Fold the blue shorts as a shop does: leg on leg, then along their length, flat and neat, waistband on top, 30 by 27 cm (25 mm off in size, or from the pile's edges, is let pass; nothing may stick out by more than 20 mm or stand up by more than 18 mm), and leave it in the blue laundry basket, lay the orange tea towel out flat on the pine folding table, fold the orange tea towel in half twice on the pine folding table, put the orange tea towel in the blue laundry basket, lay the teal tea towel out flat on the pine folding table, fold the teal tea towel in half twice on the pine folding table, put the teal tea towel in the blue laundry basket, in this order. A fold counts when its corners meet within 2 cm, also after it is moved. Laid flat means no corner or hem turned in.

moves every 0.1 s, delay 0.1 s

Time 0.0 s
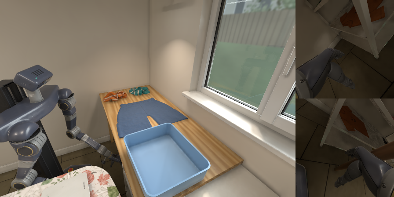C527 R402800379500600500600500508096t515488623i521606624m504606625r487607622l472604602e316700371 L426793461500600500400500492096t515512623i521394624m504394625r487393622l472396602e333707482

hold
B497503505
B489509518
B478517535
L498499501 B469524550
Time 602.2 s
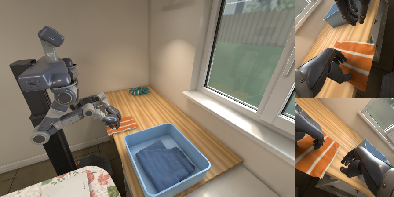C527 R437662445512599506590486541009t515535624i521559626m504559625r487559621l472561609e341641402 L427676482501600500405501532046t516485625i521424625m504424625r487423621l472422610e336657515

hold
hold
hold
R498499504503500498500t500491500i500509500m500509500r500509500l500508500 L497493505497496497500t500508500i500491500m500491500r501492500l500491500
R497499509507499496500t500483500i500515500m500512500r500517500l500513500 L495485510494491493500t500513500i500487500m500487500r501487500l500487499
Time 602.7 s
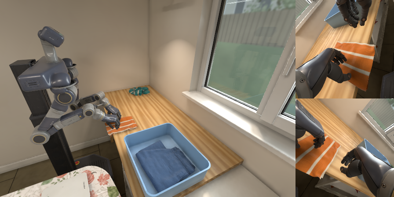C527 R437662445513599507590486541009t515535624i521559626m504559625r487559621l472561609e340640402 L427675482502600499405502531045t515483625i521424625m504424625r487423621l472421610e335657515

R496499511509498495500t500476500i500521500m500523500r500523500l501520501 L493483512493490492500r500489500
R497498512509499494500t500477500i500522500m500518501r500518501l500523499 L493485512493490492500
R498499512508499495500i500517500m500515500r500514500 L494488513493490491500
R498499512508499495500m500510500r500508500 L494490514493490491500
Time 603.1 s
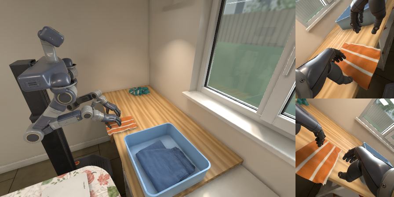C527 R437661451520596519588473540058t515509624i521583626m504582626r487583622l473586610e334634398 L425668487515598489403516516070t515496625i521411625m504411625r487411621l472409608e323655515

R497499513508498495500 L494492515494491491500
R497500513508498495500l500501500 L494493515495491490500
R497500514508498494500r500501500l500501500 L494494516496491489500
R497500514507498494500l500501500 L494495517496491489500
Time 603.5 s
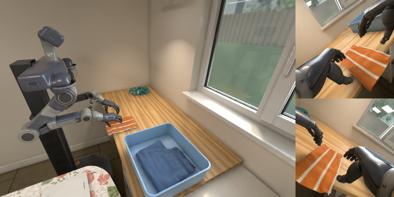C527 R436661457527591531584462539070t515505624i521589626m504589626r487589622l472591608e332630394 L424664494531594484405531500070t515496625i521411625m504411625r487410621l472409608e309650514

R497500515507498495500 L494496517496491489500
R497500516508498495500 L494497517496492489500
R497501517508498494500 L494498517497492488500
R497501518508497494500 L493499515498492488500
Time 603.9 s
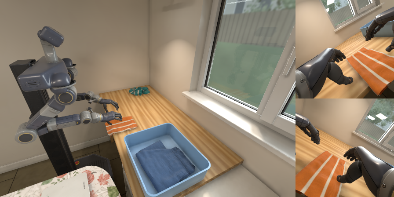C527 R435660465533584542579451536070t515505624i521589626m504589626r487590622l472592608e333629391 L422662502548586483413546485070t515496625i521411625m504411625r487410621l472409608e296642511

R497501520509496493500 L493500514499492488500
R497501521509496493500 L494500514499492487500
R497502522509496494500 L495500514499492487500
R497502522509497494500 L495500514499492489500
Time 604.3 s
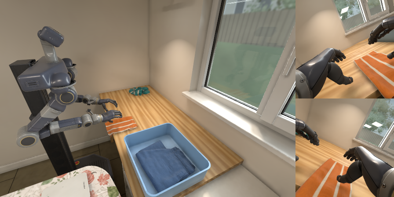C527 R434661474539574554571438533070t515505624i521589626m504589626r487590622l472592608e340632386 L420662508565575488425561474070t515496625i521411625m504411625r487410621l472409608e289635504

R498501514505498496500 L496500508500495493500
hold
R499500500 L500500500
hold
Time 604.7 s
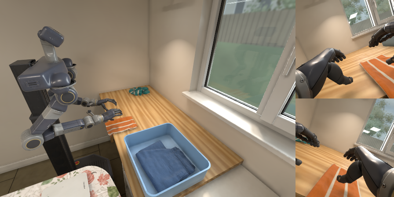C527 R434661479541569560567433531070t515505624i521589626m504589626r487590622l472592608e342634386 L419661511572569492433567469070t515496625i521411625m504411625r487410621l472409608e288634501

R500500500
L500500500
R501500500
R502501500 L501501500
hold
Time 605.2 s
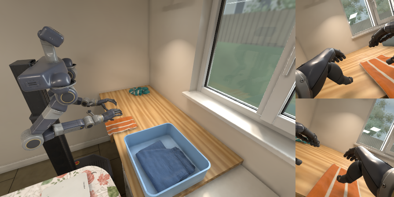C527 R434661479541569560567433531070t515505624i521589626m504589626r487590622l472592608e342634386 L419662511572569492433567469070t515496625i521411625m504411625r487410621l472409608e288634501

hold
hold
B497498500
B488491500
R499499499 L499499499 B476481500
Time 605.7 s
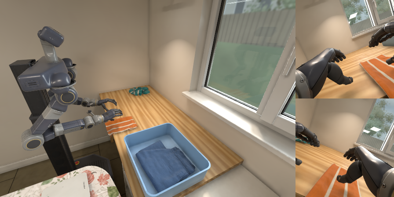C527 R434661479541569560568433531070t515505624i521589626m504589626r487590622l472592608e342634385 L419662511572569492432567469070t515496625i521411625m504411625r487410621l472409608e288634500

R498498496501500500500 B465473500
B458468499
R498499496 B457467499
B461470500
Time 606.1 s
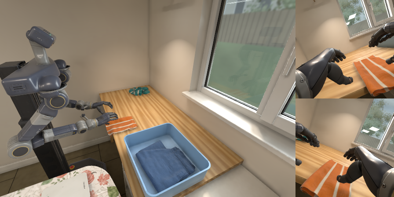C527 R424661460541569560568433531070t515505624i521589626m504589626r487590622l472592608e331634364 L409661492572569492433567469070t515496625i521411625m504411625r487410621l472409608e277634480

B469476500
B479485500
B492494500
hold
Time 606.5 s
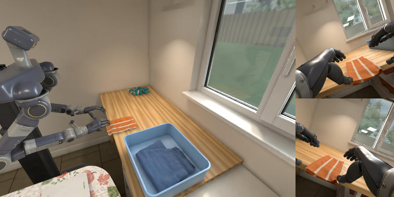C527 R417661446541568560568433530070t515505624i521589626m504589626r487590622l472592608e325635353 L401661478572569492433567469070t515496625i521411625m504411625r487410621l472409608e271634469

hold
hold
hold
hold
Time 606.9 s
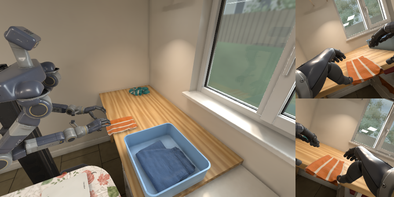C527 R418661448541569560568433531070t515505624i521589626m504589626r487590622l472592608e325634354 L403662480572569492432567469070t515496625i521411625m504411625r487410621l472409608e272634469

hold
hold
hold
R499510503501500497500 L501509499501500497500
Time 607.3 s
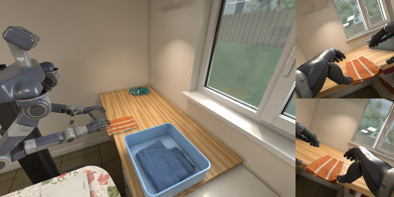C527 R417661447541569560568433531070t515505624i521589626m504589626r487590622l472592608e325634354 L402662479572569492432567469070t515496625i521411625m504411625r487410621l472409608e272634469

R499520504503500495500 L501519498502500495500
R499523505503500494500 L502522498503500494500
R499523504503500493500 L503522499503500493500
R499524504503500493500 L503523500503500493500
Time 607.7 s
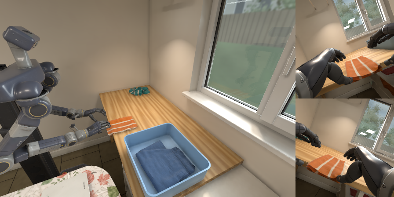C527 R417669449546563562562427528070t515505624i521589626m504589626r487590622l472592608e331638352 L403669479577563494438573472070t515496625i521411625m504411625r487410621l472409608e274636468

R500525503503500493500 L504524500503500493500
R503526503503500492500 L504526501504500493500
R505526502504500492500 L504526502504500492500
R507521503504500493500 L506521504504500492500
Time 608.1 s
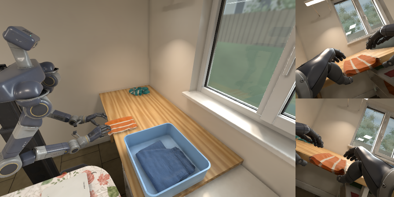C527 R418680450553554565553419524070t515505624i521589626m504589626r487590622l472592608e338643355 L405680479584554497447581476070t515496625i521411625m504411625r487410621l472409608e281642469

R509514504503500494500 L509515505503500494500
R514509507502500496500 L515509507502500496500
R518505509501500498500 L518505509501500498500
R513502506500500499500 L512502506
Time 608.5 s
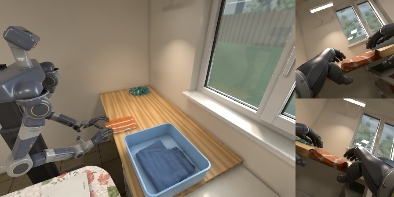C527 R424686453557547567546414521070t515505624i521589626m504589626r487590622l472592608e344648360 L411685482589546499454586479070t515496625i521411625m504411625r487410621l472409608e289648472

L504500502
R499499500
hold
hold
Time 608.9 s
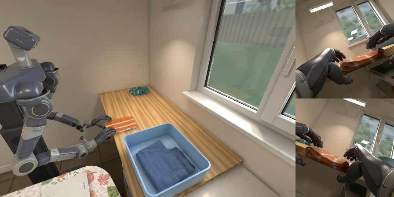C527 R426686454557547567546414521070t515505624i521589626m504589626r487590622l472592608e345649360 L413686483588547499454586479070t515496625i521411625m504411625r487410621l472409608e290648472

hold
hold
R499500499
hold
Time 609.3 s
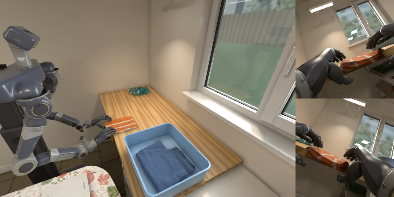C527 R426686454557547567546414521070t515505624i521589626m504589626r487590622l472592608e345649360 L413686483588547499454586479070t515496625i521411625m504411625r487410621l472409608e290648472

hold
hold
R504499503 L504499502
R508498505 L508499504
R508497504 L508498504
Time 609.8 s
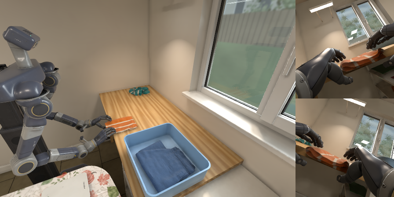C527 R427686455557547567546414521070t515505624i521589626m504589626r487590622l472592608e346649361 L414685484588547499454586479070t515496625i521411625m504411625r487410621l472409608e291649472

R506496502 L506497503
R502495501 L502495501
R499494500 L499493499
R498492498499500501500 L497492498500500501500
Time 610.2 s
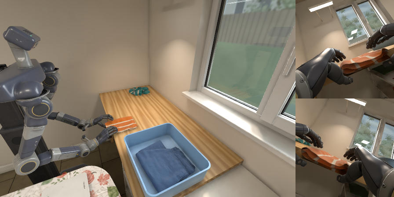C527 R429684456557547567546414521070t515505624i521589626m504589626r487590622l472592608e346649362 L416684485588547499454586479070t515496625i521411625m504411625r487410621l472409608e292649473

R497491498 L497491499
R497491499499500502500 L498491499499500502500
R498491500499500504500 L498491499498500504500
R499490500498500504500 L499491499498500504500
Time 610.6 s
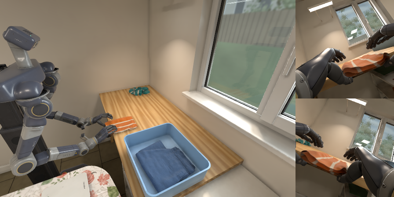C527 R428680455556549567548415522070t515505624i521589626m504589626r487590622l472592608e343648360 L415680484587549499452585478070t515496625i521411625m504411625r487410621l472409608e288647472

R499492499498500504500 L499491500498500504500
R500495499 L499494500
hold
hold
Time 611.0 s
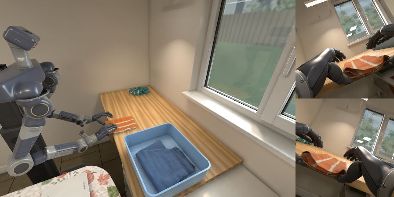C527 R428678455553553566552418524070t515505624i521589626m504589626r487590622l472592608e342647359 L415678484584553497448582476070t515496625i521411625m504411625r487410621l472409608e287646472

hold
R499500501499500501500t500506500i500496500m500495500r500496500l500495501 L500500499499500501500t500496500i500505500m500505500r500506500l500505501
R499500501498500503500 L501501499498500503500
R499501500498500504500i500496500m500495500r500496500l500495500 L500501499498500504500t500496500i500505500m500505500l500505500
R499501500498500504500t500505500i500496500m500495500r500495500l500496500 L500501499499500503500t500496500i500505500m500505500r500505500l500504500
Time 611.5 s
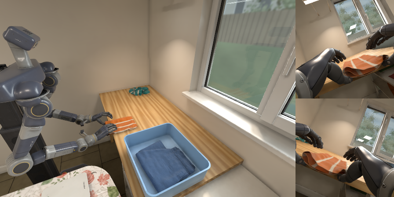C527 R428678455551557565555421525061t515510624i521586626m504585626r487586622l472586609e341647359 L415678484582556496445579475062t515493625i521416625m504416625r487416621l472414609e287646472

R500501500499500503500t500504500i500496500m500495500r500495500l500496500 L500501500499500503500t500496500i500505500m500505500r500505500l500504500
R500500500499500503500t500504500i500496500m500495500r500495500l500495500 L500500500498500503500t500496500i500505500m500505500r500505500l500505500
R500501500498500504500t500504500i500495500m500495500r500495500l500495500 L499500500498500504500t500496500i500505500m500505500r500505500l500504500
R499501499498500504500t500504500i500495500m500494500r500495500l500495500 L499501500498500504500t500496500i500505500m500505500r500505500l500504500
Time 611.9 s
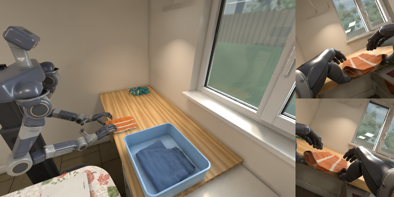C527 R428679455548561563560425527051t515514624i521581626m504579626r487580622l472580609e340646359 L415679484579561495440576473052t515488625i521422625m504422625r487422621l473420609e286646472

R499500499498500503500t500504500i500495500m500494500r500495500l500495500 L499501500498500503500t500496500i500505500m500505500r500505500l500504500
R499500500498500503500t500504500i500495500m500494500r500495500l500495500 L499500500499500503500t500496500i500505500m500505500r500505500l500504500
R499500500499500503500t500504500i500494500m500494500r500494500l500495500 L499500500499500504500t500495500i500505500m500505500r500505500l500504500
R500500500499500503500t500504500i500494500m500494500r500494500l500495500 L499501500498500504500t500495500i500505500m500505500r500505500l500504500
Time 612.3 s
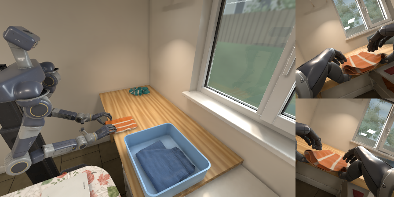C527 R428679455545564562563428529041t515518624i521575626m504572626r487574622l472575609e339646360 L415679484576564494437572471042t515484625i521427625m504427625r487427621l472424609e286646473

R500500500498500504500t500504500i500494500m500494500r500494500l500495500 L499501500498500503500t500495500i500505500m500505500r500505500l500504500
R499500500498500504500t500504500i500494500m500494500r500494500l500495500 L499500499498500503500t500495500i500505500m500505500r500505500l500505500
R499500499498500503500t500504500i500494500m500494500r500494500l500495500 L499500499498500504500t500495500i500505500m500505500r500505500l500505500
R499501499499500503500t500504500i500494500m500494500r500494500l500495500 L499500499499500504500t500495500i500505500m500505500r500505500l500505500
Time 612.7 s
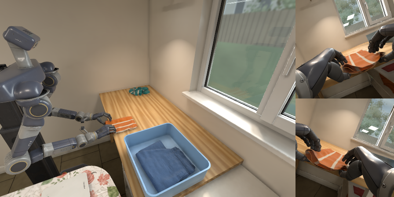C527 R427680455541569560567433531027t515523624i521567626m504564626r487566622l472568609e338646361 L415680483572569491432567469029t515478625i521434625m504434625r487434621l472430609e285646473

R499501499499500504500t500505500i500494500m500494500r500494500l500495500 L499500500499500503500t500495500i500505500m500505500r500505500l500505500
R499500499498500504500t500505500i500494500m500494500r500494500l500494500 L499500500498500503500t500494500i500505500m500505500r500505500l500505500
R499499500498500503500t500505500i500494500m500494500r500494500l501494500 L499500500498500503500t500494500i500505500m500505500r500505500l500506500
R498500500498500503500t500505500i500493500m500494500r500494500l501494500 L499500499499500504500t500494500i500505500m500505500r500505500l500506500
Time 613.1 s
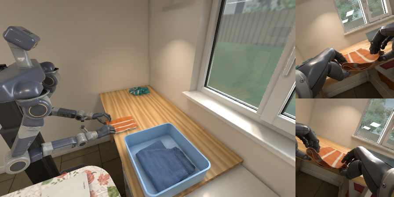C527 R427680455537572558571437532015t515529624i521559626m504557626r487558622l472561609e337646362 L414680483569572490429563467017t515472625i521440625m504440625r487440621l472437609e285646474

R498500499498500503500t500505500i500493499m500494499r500494499l500494500 L499500499499500504500t500494500i500505500m500505500r500505500l500506500
R499500499499500503500t500505500i500493499m500494499r500494499l500495500 L499499499498500503500t500494500i500505500m500506500r500505500l500506500
R499500500499500502500t500506500i500494499m500494499r500494500l500495500 Lt500494500i500506500m500506500r500505500l500506500
R499500500t500506500i500495500m500494500r500495500l500494500 L499500500t500494500i500506500m500506500r500505500l501506500
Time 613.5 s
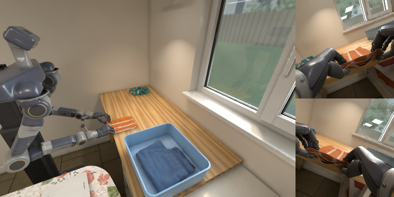C527 R427680454534575557574441534005t515533625i521552626m504551626r487551622l472554609e335646363 L414680483565575488426559466005t515466625i521446626m504445626r487446622l472444610e285646474

Rt500508499i500495499m500495499r500496500l500495500 Lt500493499i500506499m500507499r500505500l501506500
Rt500510498 Lt500491499i500506498m500508498r500505500l501505500
Rt502522493i499489496m501492496 Lt500488497i499507498m501506497
Rt503532487i498484493m501489494 Lt502476491i499512495m501509495
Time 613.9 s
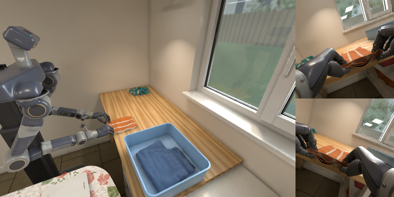C527 R426680454534575557573441534002t515534626i522551626m504551627r487548622l472549609e335646363 L414680483565575488427559466003t515467626i521450626m503447628r487452622l473451610e285646474

Rt504535484i497481491m501488493 Lt503464484i498517492m501512493
Lt504464483i498520491m501514493
Li497519491m502514493
Lt504465484
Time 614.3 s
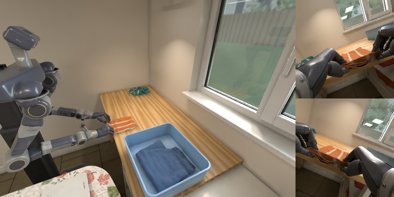C527 R426680454534575557573441534000t515536625i521551626m501550627r487548622l472549609e335646363 L414680483566575488427559466001t515464625i521449626m503447627r487452622l473451610e285646474

hold
hold
hold
R501493500500500502500 L501494500499500502500
R503486501499500503500 L502487501499500503500
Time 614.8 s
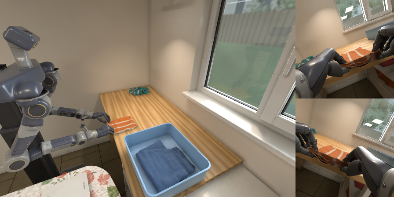C527 R426680454534575556574441534000t515536625i522551626m501550627r487548622l472549609e335646363 L414680483565575488426559466000t515463625i521449626m504446627r487452622l473451610e285646474

R505480503498500503500 L504481502499500504500
R505477504498500504500 L506477502498500504500
R507475504499500504500 L508475503498500503500
R509473504499500504500 L509473504498500503500
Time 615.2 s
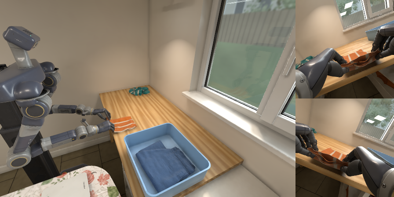C527 R429670456529579555577447535000t515536625i522552626m502550626r487547622l472549609e334647370 L416670484560579486423553465000t515463625i521449626m505447627r487453622l473451610e288647477

R510472505498500504500 L510472505498500504500
R512471505498500504500 L511471506498500505500
R513471506498500504500 L513470506498500505500
R514470507498500504500 L514470506498500504500
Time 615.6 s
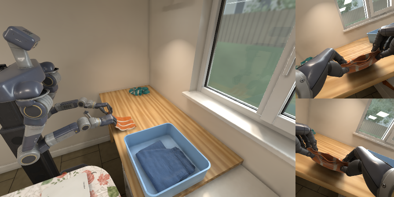C527 R434657458524582552580453537000t515536625i522552626m502550626r487547622l472549609e342652377 L421657486555582483419546463000t515463625i521449626m505447627r487453622l473451610e298653479

R515470506498500505500 L515470507498500504500
R515470506498500505500 L516470508498500505500
R516469507498500505500 L516470507498500505500
R517470508497499504500 L516470507498500505500
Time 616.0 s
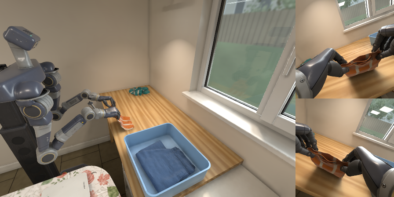C527 R441644461518585550584461538000t515536625i522552626m502550626r487547622l472549609e364657383 L429644490549585481416539462000t515463625i521449626m505447627r487453622l473451610e319657481

R517471508497499504500 L517471507498500505500
R516472506498500504500 L517472507498500504500
R516473505499500504500 L516473506498500503500
R516473505499500503500 L516474505499500503500
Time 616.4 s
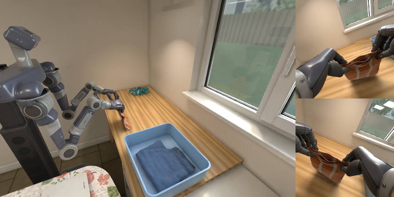C527 R449632464512588547586467539000t515536625i522552626m502550626r487547622l472549609e388655389 L436632492543587478414533461000t515463625i521449626m505447627r487453622l473451610e342655484

R516475505498500503500 L516475504499500503500
R516477504499500503500e539483510 L515477504499500503500
R514479503499500502500e533483507 L514479504499499502500
R513480503499500502500 L513480503499499502500
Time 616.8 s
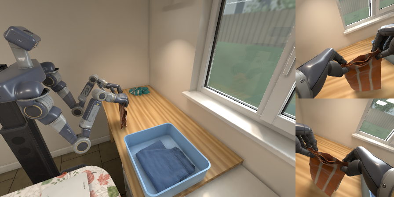C527 R456622466508589545587472540000t515536625i522552626m502550626r487547622l472549609e405648394 L444622494540589477413528460000t515463625i521449626m505447627r487453622l473451610e359649487

R511483502499500502500 L511482502499500502500
R509486502 L509486502
R505491501 L505492501
L501497500500500500500
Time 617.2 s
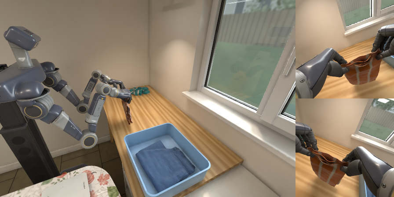C527 R461616467506590544588474540000t515536625i522552626m501550626r487547622l472549609e412642396 L448616495538590476412526460000t515463625i521449626m505447627r487453622l473451610e367644489

hold
hold
hold
hold
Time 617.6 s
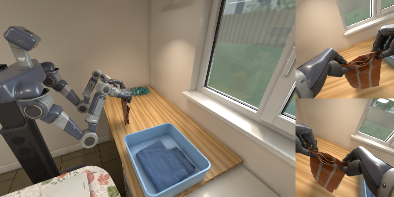C527 R461616467506589544588474540000t515536625i522552626m501550626r487547622l472549609e412642396 L448616495537590476412526460000t515463625i521449626m505447627r487453622l473451610e367644489

hold
L498499500
hold
hold
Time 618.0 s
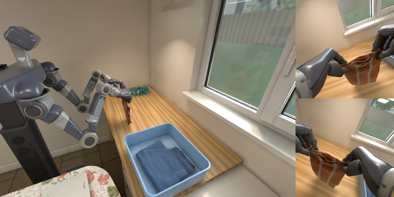C527 R461616467506589544588474540000t515536625i522552626m501550626r487547622l472549609e412643396 L448616495538590476412526460000t515463625i521449626m505447627r487453622l473451610e367644489

hold
hold
hold
hold
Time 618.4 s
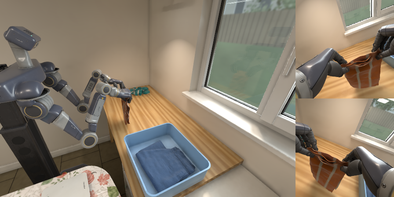C527 R461616467506589544588474540000t515536625i522552626m501550626r487547622l472549609e412643396 L448616495538590476412526460000t515463625i521449626m505447627r487453622l473451610e367644489

hold
hold
hold
hold
